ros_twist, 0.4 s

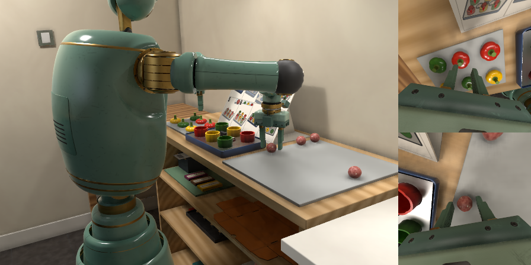R 505 -215 836, -1 0 -100, 40 -92 0, 52. L 560 293 889, -1 1 -100, -62 -78 0, 31. Base. Camera -380 -1092 1244, 53 80 -27, 82 -57 -6

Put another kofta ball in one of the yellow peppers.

right_twist: {linear: {x: 0.000, y: 0.000, z: -0.006}, angular: {x: 0.00, y: -0.02, z: 0.00}}
right_gripper: {position: 0.032}
left_twist: {linear: {x: 0.000, y: 0.000, z: 0.000}, angular: {x: 0.00, y: 0.00, z: 0.00}}
left_gripper: {position: 0.031}
cmd_vel: {linear: {x: 0.000, y: 0.000}, angular: {z: 0.000}}
